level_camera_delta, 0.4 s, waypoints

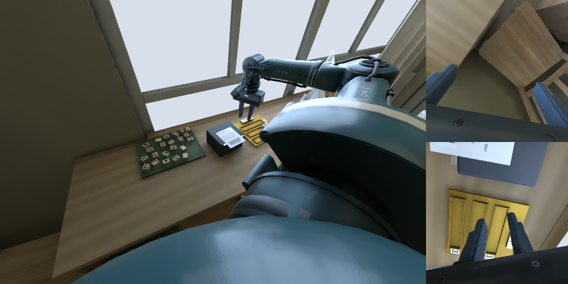R 139 405 566, 0 100 0, -83 0 56, 30. L -507 242 124, 0 100 0, -65 0 -76, 110. Base. Head -50 45. Camera 1292, 0 71 71, 100 0 0

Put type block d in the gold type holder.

R363473465499445500500 L500500500 B500500500
